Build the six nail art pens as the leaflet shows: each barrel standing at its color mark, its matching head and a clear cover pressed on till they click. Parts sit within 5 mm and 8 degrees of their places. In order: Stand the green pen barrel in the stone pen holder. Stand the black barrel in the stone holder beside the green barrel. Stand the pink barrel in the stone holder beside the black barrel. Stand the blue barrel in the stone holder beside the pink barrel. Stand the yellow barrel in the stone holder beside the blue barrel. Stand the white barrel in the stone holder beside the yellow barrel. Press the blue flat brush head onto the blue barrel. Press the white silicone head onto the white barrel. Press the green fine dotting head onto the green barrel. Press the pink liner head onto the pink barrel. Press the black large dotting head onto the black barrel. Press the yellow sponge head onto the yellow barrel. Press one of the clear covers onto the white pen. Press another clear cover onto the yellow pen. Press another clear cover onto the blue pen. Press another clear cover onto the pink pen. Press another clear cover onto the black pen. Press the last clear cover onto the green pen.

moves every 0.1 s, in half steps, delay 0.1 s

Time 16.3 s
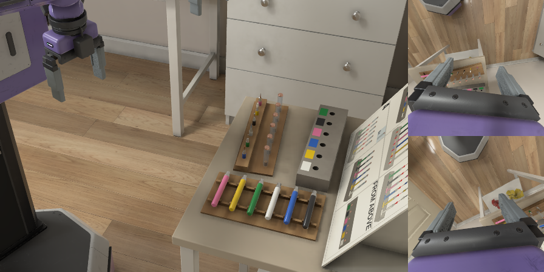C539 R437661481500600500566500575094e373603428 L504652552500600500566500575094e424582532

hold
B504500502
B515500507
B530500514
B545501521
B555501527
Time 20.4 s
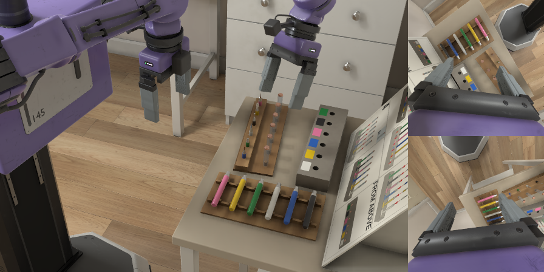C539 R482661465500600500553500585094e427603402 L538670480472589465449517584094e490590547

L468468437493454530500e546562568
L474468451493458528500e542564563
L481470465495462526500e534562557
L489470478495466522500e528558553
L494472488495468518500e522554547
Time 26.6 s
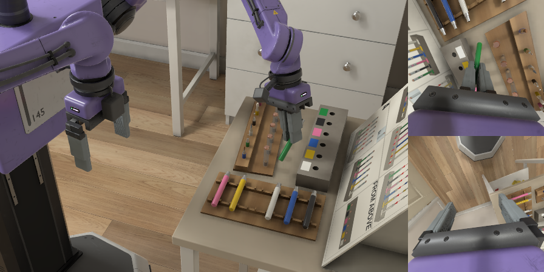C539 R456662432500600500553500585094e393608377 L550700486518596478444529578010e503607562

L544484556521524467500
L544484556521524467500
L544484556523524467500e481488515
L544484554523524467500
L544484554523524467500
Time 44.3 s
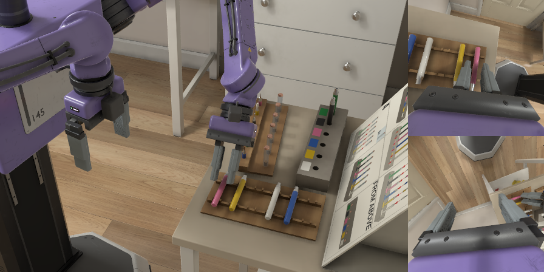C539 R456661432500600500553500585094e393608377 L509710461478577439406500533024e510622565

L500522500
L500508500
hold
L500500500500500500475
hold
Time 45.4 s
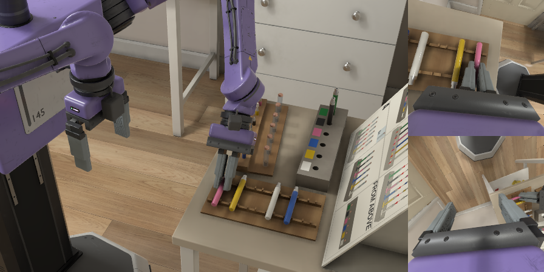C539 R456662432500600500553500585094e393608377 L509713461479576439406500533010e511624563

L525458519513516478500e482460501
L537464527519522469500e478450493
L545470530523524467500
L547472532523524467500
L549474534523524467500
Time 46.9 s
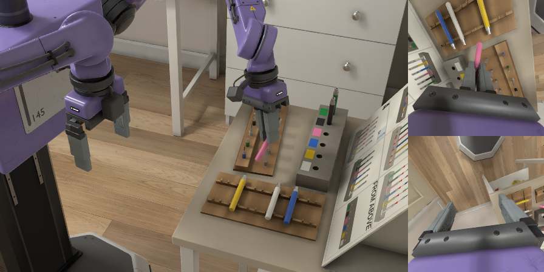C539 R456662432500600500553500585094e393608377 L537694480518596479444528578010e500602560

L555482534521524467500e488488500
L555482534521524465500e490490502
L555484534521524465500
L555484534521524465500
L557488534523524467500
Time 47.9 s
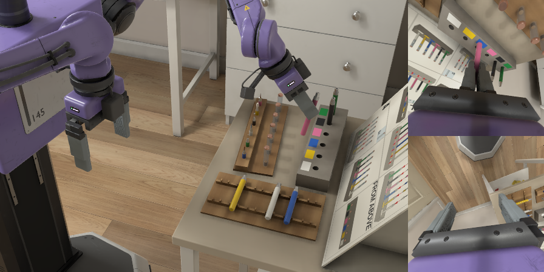C539 R456661432500600500553500585094e393608377 L561688494559580493489516598010e496598561

L551516528521524465500e516520505
L545520526521522467500
L529518517515516476500
hold
hold
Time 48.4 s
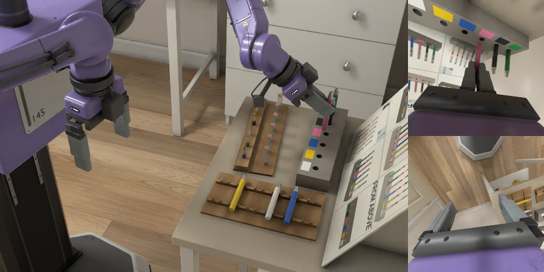C539 R456661432500600500553500585094e393608377 L572692500575565493508501600010e499602561

hold
hold
L500510500
L502520500
L502528500
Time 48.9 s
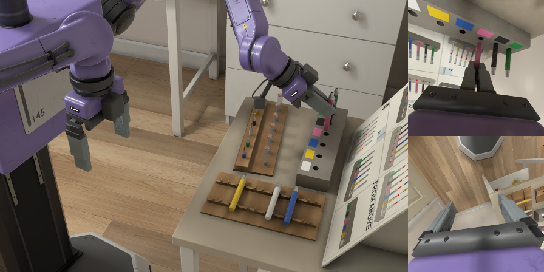C539 R456661432500600500553500585094e393608377 L572692500576564493509500600010e500603561

L500528500
L500518500
L498510500
hold
hold
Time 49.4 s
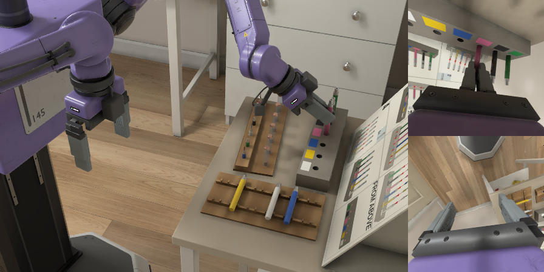C539 R456662432500600500553500585094e393608377 L572697500576564493509500600010e502605560

hold
L500514500
L500526500
L500532500
L500526500
L498516500
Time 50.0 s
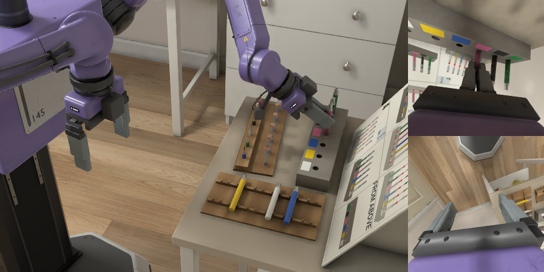C539 R456661432500600500553500585094e393608377 L572700500576564493509500600010e504607560

L498508500500500500511
hold
hold
hold
L498498500
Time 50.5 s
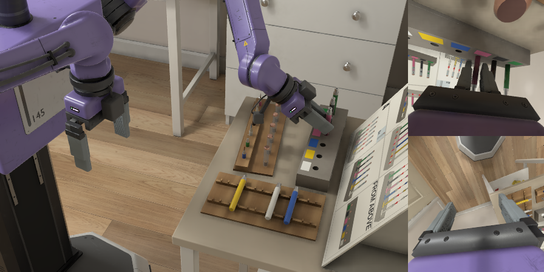C539 R456661432500600500553500585094e393608377 L572703500576565493509500600021e505609559

L484484501
L466472503498500502503
L456472497494492510500
L454484488485484522500
L463496477481478529500
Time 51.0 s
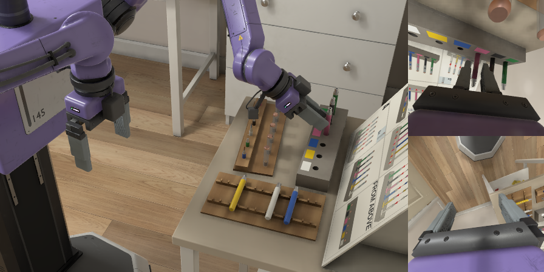C539 R456661432500600500553500585094e393608377 L567699500574567493507503600024e501605561

L467504467479476533500
L473506463479476533500
L475506459479476535500
L477506459479476535500
L477506457479476533500
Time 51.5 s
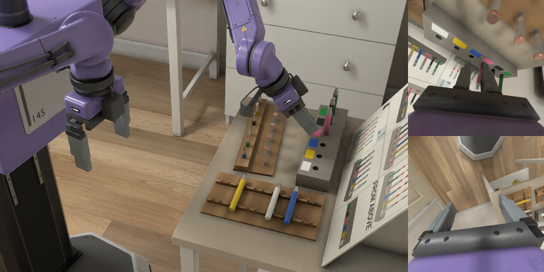C539 R456662432500600500553500585094e393608377 L561699494559580493489516598024e501603558

L480506455479476533500e514514490
L480506455479476533500e518520493
L482506455479476533500
L482506455477476533500
L482506455477476533500
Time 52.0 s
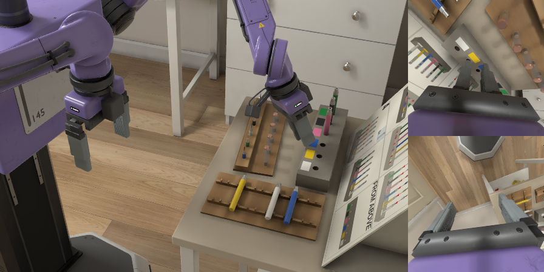C539 R456661432500600500553500585094e393608377 L556701485539591489466525591024e504605555

L482506455477476533500
L484506455479476533500
L484506455479476533500
L484506453479476533500
L484506453479476533500e522538497
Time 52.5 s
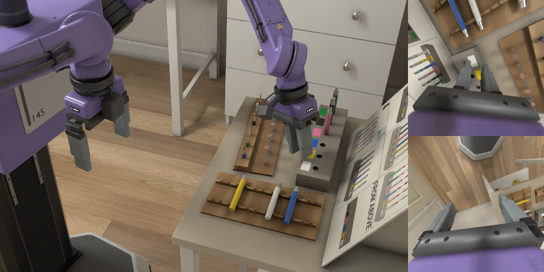C539 R456661432500600500553500585094e393608377 L552702475518596479444528578024e508610552

L486504453477476533500e522540497
L486504453477476533500
L486504453477476533500
L486504451479476533500
L488504454479476533500
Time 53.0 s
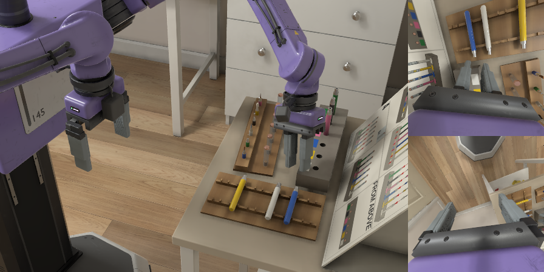C539 R456661432500600500553500585094e393608377 L549703465499594465424523561024e512618551

L488504454479476533500
L488504454477476533500
L488504454477476533500
L490506454477476533500
L491508456479476531500
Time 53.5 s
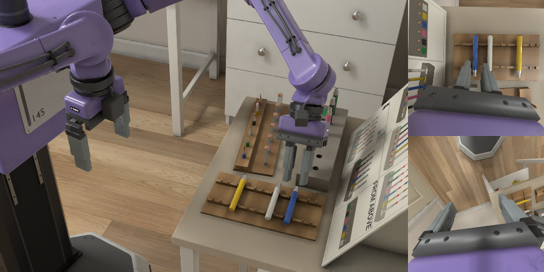C539 R456661432500600500553500585094e393608377 L546704454484585449411510544024e515625549

L493506470485484522500
hold
L498500496
hold
hold
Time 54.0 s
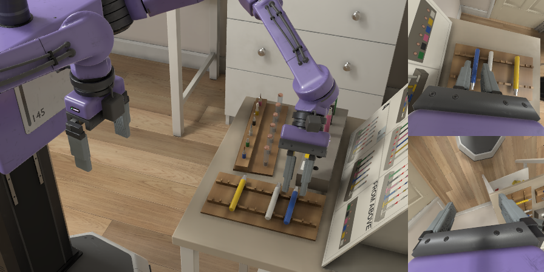C539 R456661432500600500553500585094e393608377 L545705448479577440406500533024e517630548

L500500500
hold
L500512500
L500536500e506526498
L498552500
L500548500
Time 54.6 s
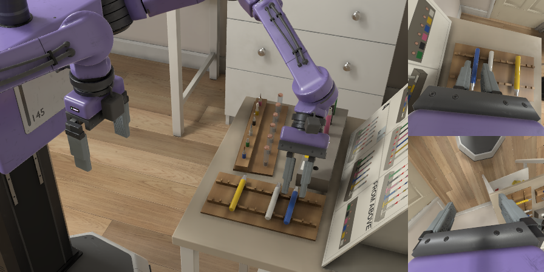C539 R456661432500600500553500585094e393608377 L545707448479577440406500533024e517632548

L500530500
L500514500
hold
hold
L500500500500498500475
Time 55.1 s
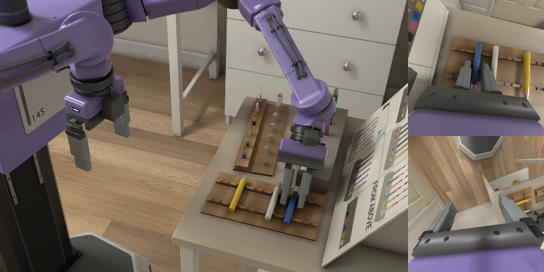C539 R456661432500600500553500585094e393608377 L545714448479577439406500533024e518636547

hold
hold
hold
L500490500
L500470500
L502458504504506494500
